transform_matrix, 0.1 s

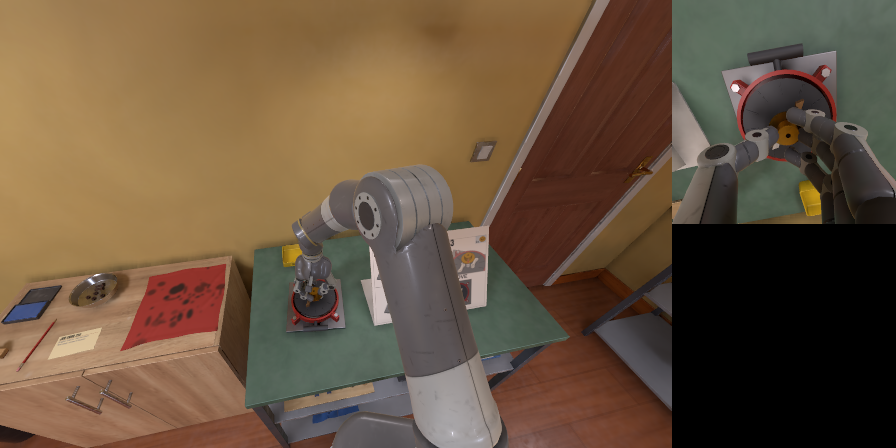R 520 309 96, 0 0 -100, 0 100 0, 23, tips 0 -19 174, 30 11 175, 0 27 180, -30 12 175. Base. Camera 23 168 851, 74 11 -66, 14 -99 0
matrix: -1.000 -0.005 0.003 0.520 -0.005 1.000 0.003 0.309 -0.003 0.003 -1.000 0.096; gripper: 0.023; thumb: 0.000 -0.019 0.174; index: 0.030 0.011 0.175; middle: 0.000 0.027 0.180; ring: -0.030 0.012 0.175
base: 0.000 0.000 0.000

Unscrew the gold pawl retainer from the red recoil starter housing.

matrix: -0.892 -0.452 -0.003 0.520 -0.452 0.892 0.002 0.310 0.001 0.003 -1.000 0.096; gripper: 0.008; thumb: 0.000 -0.007 0.169; middle: 0.000 0.009 0.175
